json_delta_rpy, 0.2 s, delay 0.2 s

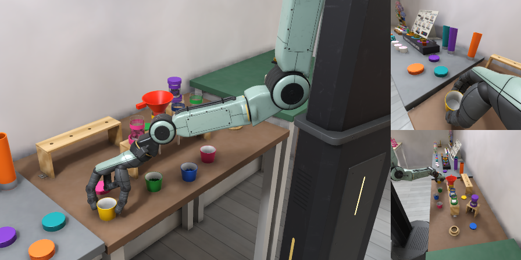R 260 452 35, -27 33 -91, 77 64 0, 46, tips 19 21 149, 31 86 150, 9 87 150, -13 52 67. Camera -603 738 733, 74 -49 -47, -54 -84 2

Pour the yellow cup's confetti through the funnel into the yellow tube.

{"arm": {"position": {"x": 0.0, "y": 0.1, "z": 10.9}, "grip": 0.47, "thumb": {"thumb_x": -0.1, "thumb_y": -5.7, "thumb_z": 0.1}, "index": {"index_x": 0.0, "index_y": 4.2, "index_z": 0.0}, "middle": {"middle_x": 0.0, "middle_y": 4.1, "middle_z": 0.0}, "ring": {"ring_x": 0.0, "ring_y": -0.1, "ring_z": 1.0}}}
